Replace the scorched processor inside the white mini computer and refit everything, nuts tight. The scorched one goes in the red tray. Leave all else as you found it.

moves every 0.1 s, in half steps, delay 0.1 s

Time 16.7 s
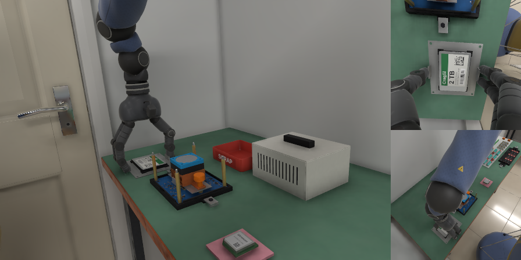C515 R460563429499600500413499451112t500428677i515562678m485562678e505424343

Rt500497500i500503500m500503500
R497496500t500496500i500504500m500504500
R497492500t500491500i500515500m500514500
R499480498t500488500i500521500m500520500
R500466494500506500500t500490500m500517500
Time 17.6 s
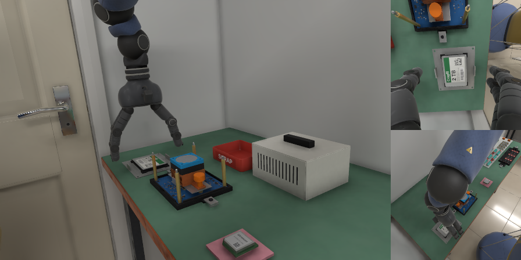C515 R463552426500600500406500467151t500412677i515586678m485586678e506418334

R547444437498580501500e537494417
R551450434498582501500e536496412
R552458431497582500500e535500414
R553464429497582500500e533504415
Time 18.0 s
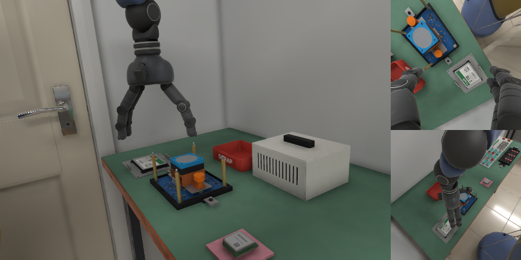C515 R473539412500600501404499527150t500413677i515586678m485586678e514415315

R555474428497580500500e532508413
R555486428497576500500e530514417
R544514440497556500500e531524437
R531540459499534498500e531532466
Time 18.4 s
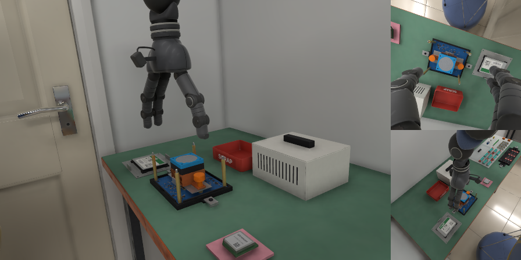C515 R486533396500600501437499578150t500413677i515586678m485586678e521417295

R515568480499516498500e531542497
R503584495e531550518
R498578501e526548525
R496556501e520536517
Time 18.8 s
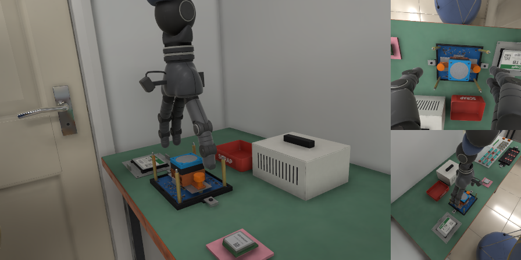C515 R491547390500600500451500587150t500413677i515586678m485586678e528426293

R494530500e512522508
R497512500e507512502
hold
hold
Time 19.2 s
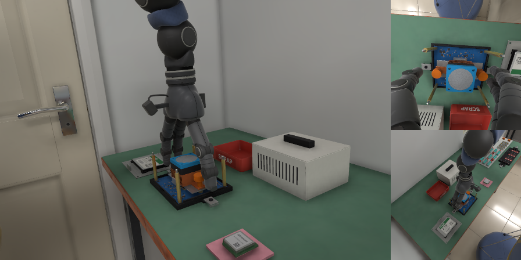C515 R491556390500600500451500587150t500413677i515586678m485586678e530430295

hold
R454494520
R419490537
R450494537
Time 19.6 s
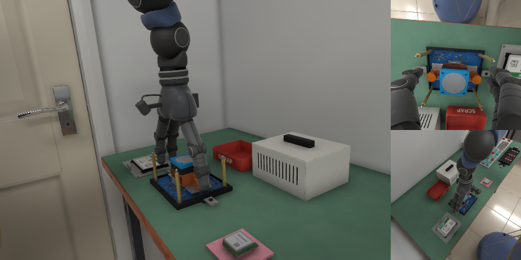C515 R485555393500600500450500587150t500413677i515586678m485586679e530430298

R503500526e497502513
R525502511
R524500506
R525504508
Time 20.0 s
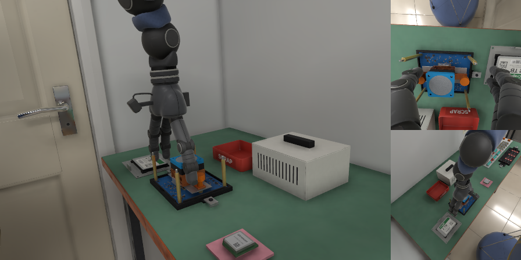C515 R483555396500600499453501588150t500413676i515586678m485586679e527430305

R524504514
R520500517t500507503
R511500517t500511505
R506500516t500514506
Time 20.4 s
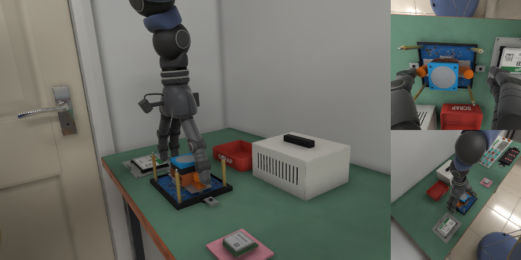C515 R488556398500600499453501588152t500403673i515586678m485586679e528431305

R506500516t500516506
R515500521t500518506
R522498513t500518506
R509496464e511500457
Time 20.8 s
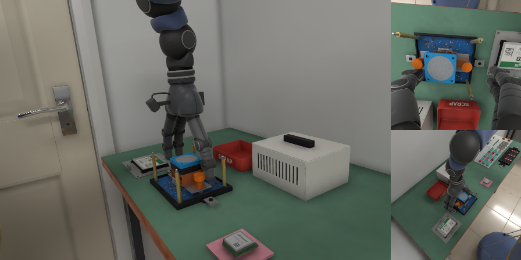C515 R491556401500600499450500587146t500417678i515586678m485586679e528431306

R484494422t500497499e512492430
R444490455t500492498e500492479
R421490514t500491497e486494543
R454496539t500495498
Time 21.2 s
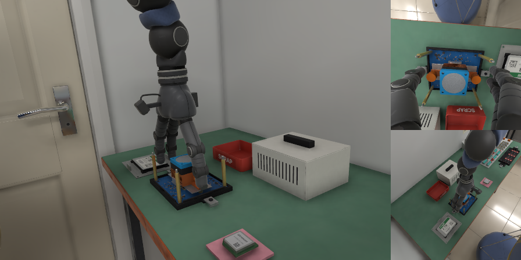C515 R485555392500600501450499587147t500416678i515586678m485585679e529430298

R503502529
R522502510
R524500504
R525502508
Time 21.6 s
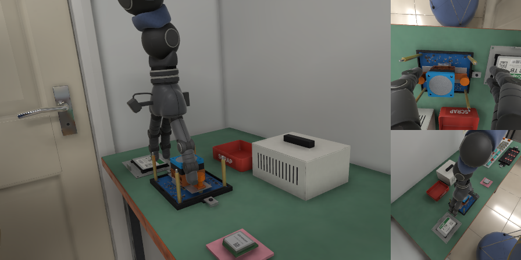C515 R483555396500600499453500588152t500411676i515586678m485585679e528430305

R522502513t500504502
R517502517t500508503
R513500518t500512505
R507500518t500515506
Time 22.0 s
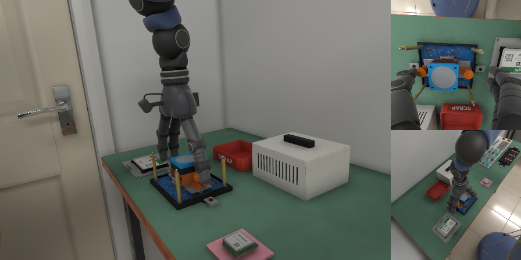C515 R488556398500600499452501588152t500403673i515586678m485585679e528431304

R505500519t500516506
R514500520t500518506e501504502
R520498512t500518506e504502492
R509496464t500511503e512500456
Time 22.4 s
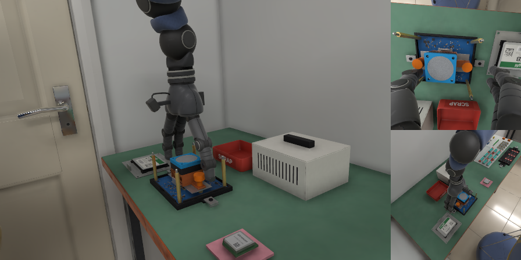C515 R491556401500600499450500587146t500417678i515586678m485585679e528431306

R485492423t500496499e515498430
R446490457t500491497e500494479
R421490514t500491497e486494543
R453496537e489500549
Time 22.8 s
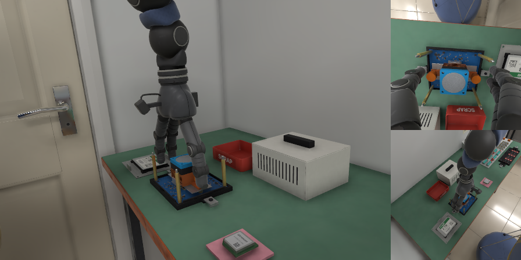C515 R485554392500600501450499587147t500416678i515586678m485585679e529429298

R503504529e501508517
R523504512e507510496
R524502504
R525502508
